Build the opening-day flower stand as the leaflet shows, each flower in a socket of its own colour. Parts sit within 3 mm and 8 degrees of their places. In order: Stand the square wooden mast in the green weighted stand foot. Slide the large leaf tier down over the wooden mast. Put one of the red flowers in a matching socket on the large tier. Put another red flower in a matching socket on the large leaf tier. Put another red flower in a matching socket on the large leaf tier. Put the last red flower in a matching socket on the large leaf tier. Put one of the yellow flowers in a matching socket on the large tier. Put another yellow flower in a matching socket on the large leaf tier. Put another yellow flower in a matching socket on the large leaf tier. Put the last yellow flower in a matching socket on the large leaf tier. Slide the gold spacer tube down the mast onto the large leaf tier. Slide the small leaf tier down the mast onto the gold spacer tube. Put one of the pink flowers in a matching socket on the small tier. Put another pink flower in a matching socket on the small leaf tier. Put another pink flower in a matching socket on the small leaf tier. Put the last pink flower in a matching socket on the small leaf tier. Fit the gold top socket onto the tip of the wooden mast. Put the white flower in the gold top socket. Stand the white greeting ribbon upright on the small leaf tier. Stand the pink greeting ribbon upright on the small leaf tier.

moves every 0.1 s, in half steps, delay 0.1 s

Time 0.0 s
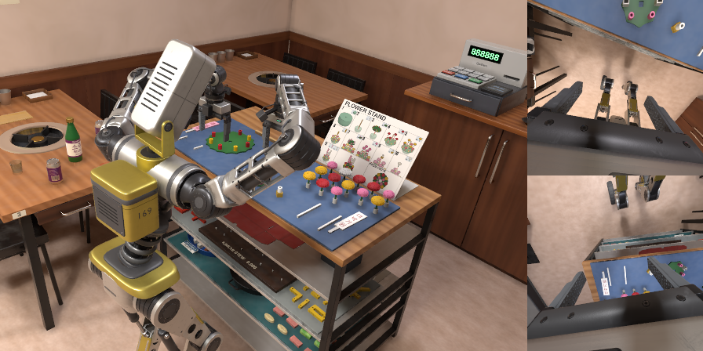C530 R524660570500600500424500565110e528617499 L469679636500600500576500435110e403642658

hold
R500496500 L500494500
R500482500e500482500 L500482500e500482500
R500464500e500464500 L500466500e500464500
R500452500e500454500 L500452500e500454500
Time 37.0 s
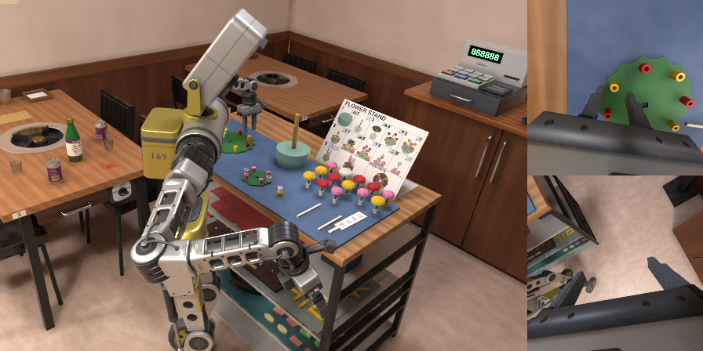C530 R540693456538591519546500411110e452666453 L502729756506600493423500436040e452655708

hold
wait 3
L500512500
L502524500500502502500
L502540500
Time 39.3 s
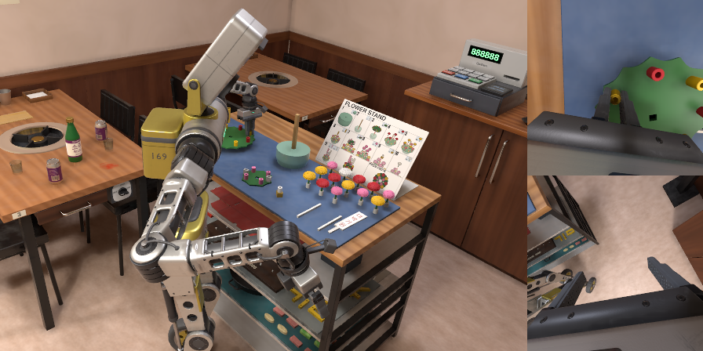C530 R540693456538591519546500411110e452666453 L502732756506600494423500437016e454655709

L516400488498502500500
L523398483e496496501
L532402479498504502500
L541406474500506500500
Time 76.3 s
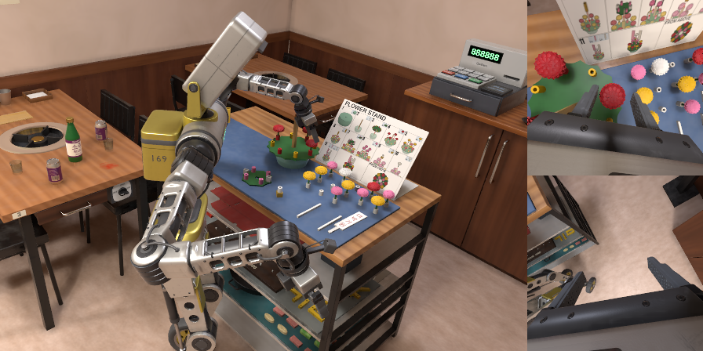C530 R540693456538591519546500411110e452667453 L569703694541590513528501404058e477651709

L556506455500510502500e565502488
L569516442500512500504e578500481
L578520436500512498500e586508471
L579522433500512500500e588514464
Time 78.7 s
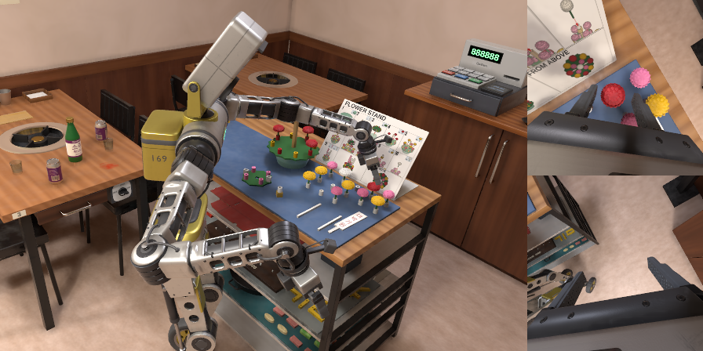C530 R540693456538591519546500411110e452667453 L627720645542591499497500400062e535662665

L498524500
L500540500
L500550500
L500542500
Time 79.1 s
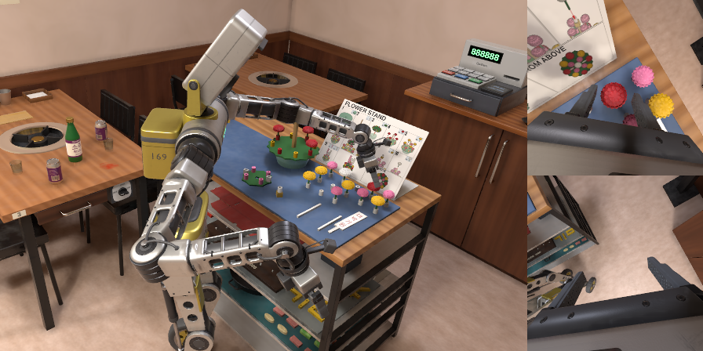C530 R540693456538591519546500411110e452666453 L627725645542591498496500400062e535663664

L500528502
L500512500
hold
hold
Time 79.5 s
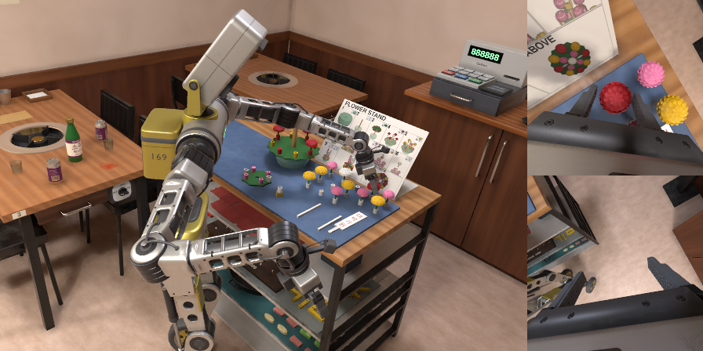C530 R540693456538591519546500411110e452666453 L627731645542591498496500400062e535667662

L500500502500500500479
L500500500
hold
hold
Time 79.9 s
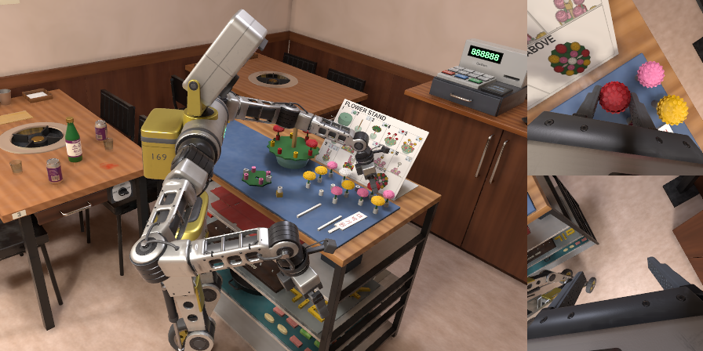C530 R540693456538591519546500411110e452666453 L627731645542591498496499400049e535667662

L500498500500500500490
L500490500500500500490
L500478500
L500466500
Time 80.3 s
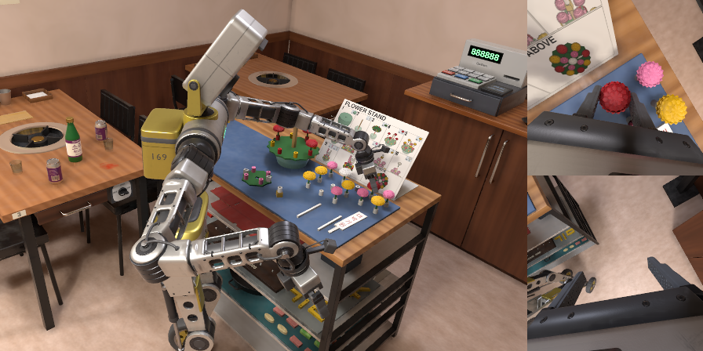C530 R540693456538591519546500411110e452666453 L627730646542591498496500400049e535666663

L497458503500498500500
L480458513500492500500
L460466523500482500500
L438472534500474500500e463476574
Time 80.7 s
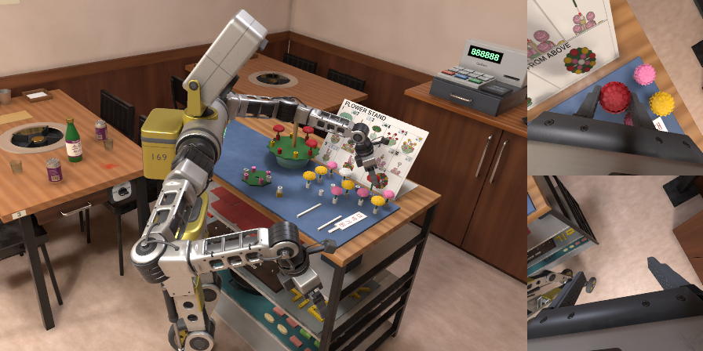C530 R540693456538591519546500411110e452666453 L624722647542591500500500400049e533663668

L423478542500468500500e452478578
L416480547500464500500e449480573
L415482550498462502500
L413480550498462502500
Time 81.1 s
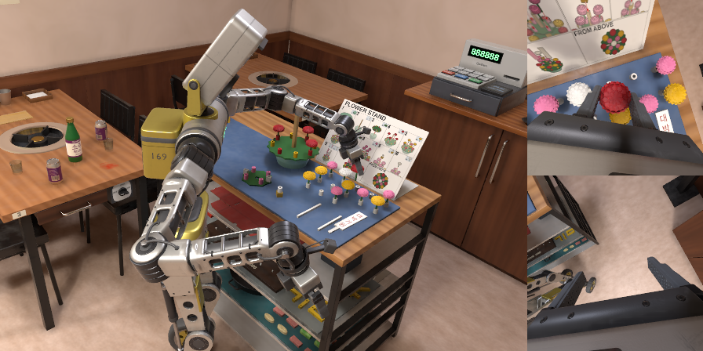C530 R540693456538591519546500411110e452666453 L608717656542590510524500403049e524658684

L412480548500462502500
L410480549500462502500
L410480549500462502500
L411480550500462502500
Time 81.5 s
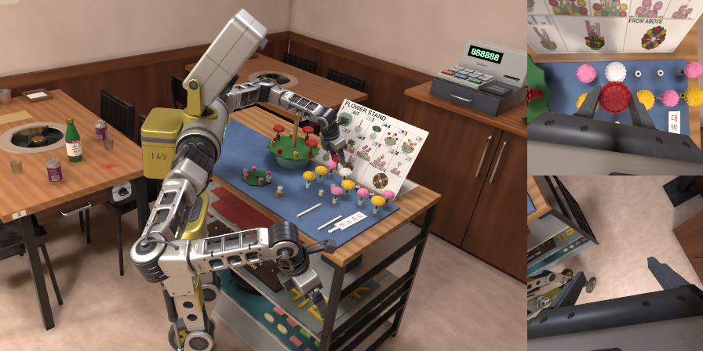C530 R540693456538591519546500411110e451666453 L589712666537591521550500413049e511656695

L412480548500462502500
L412480548500460502500
L410480549500460502500
L410480549500462500500
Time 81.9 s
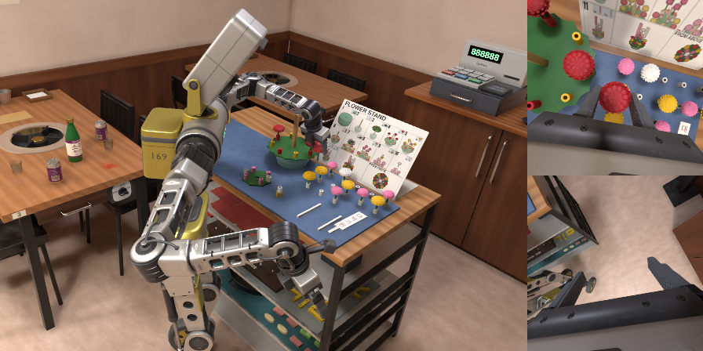C530 R540693456538591519546500411110e451666453 L570708677530590531572500431049e499654703

L410480547500462500500
L410478547498462502500
L410480547498462502500
L416480545500464502500
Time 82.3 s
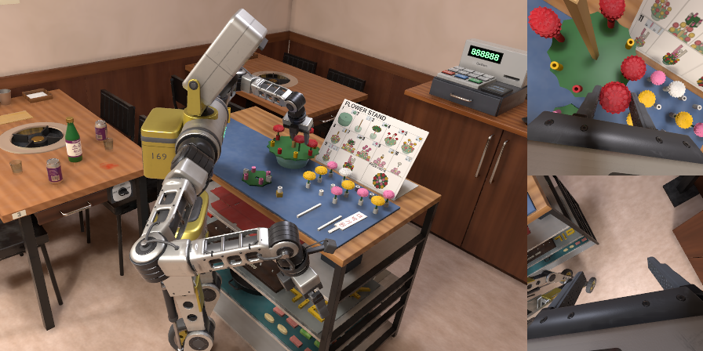C530 R540693456538591519546500411110e451666453 L551703687520591537588499453049e484651708

L423484540500468502500
L439496532500474502500
L458510522500482500500
L478520511500490500500
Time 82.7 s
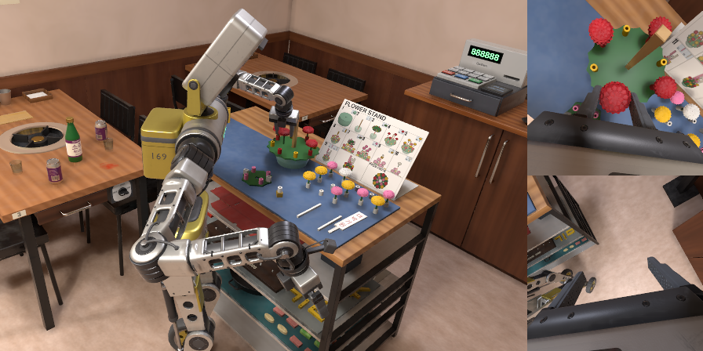C530 R540693456538591519546500411110e451666453 L536701694511591541596500473049e470648710

L493522504
L498514502
L500506500
hold
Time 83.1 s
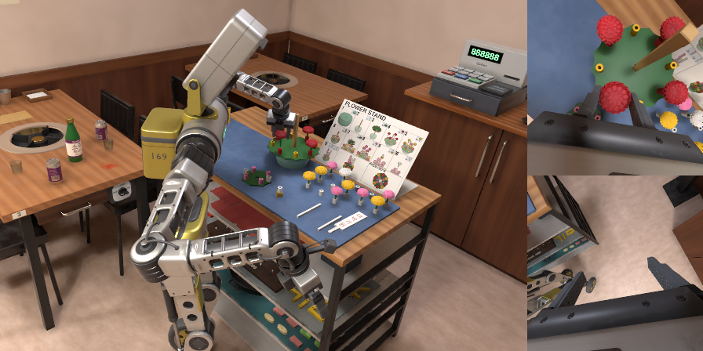C530 R540693456538591519546500411110e451666453 L534705695510591541597500476049e467647710

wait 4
L500500500500500502500
L502502500
L502504500500500502500
L502504500500500502500
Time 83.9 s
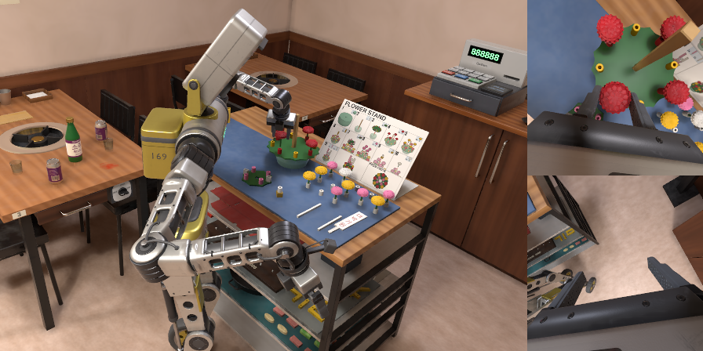C530 R540693456538591519546500411110e451666453 L534705695510591541597501476049e468647710

L500504498500500502500
L500504498500500502500
L500506500
L500508500
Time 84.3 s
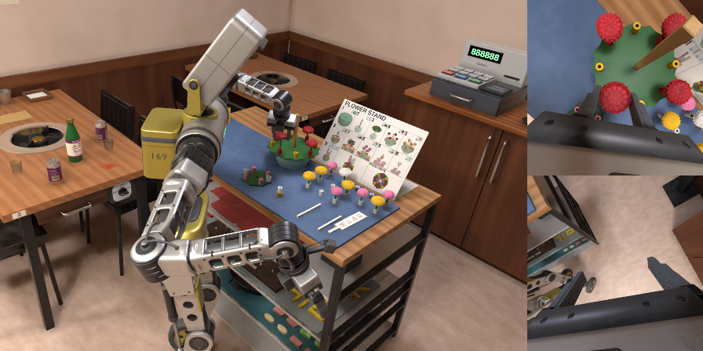C530 R540693456538591519546500411110e451666453 L534706695508591542597502476049e469647710

L500510500
L500514500
L500518500
L500522500
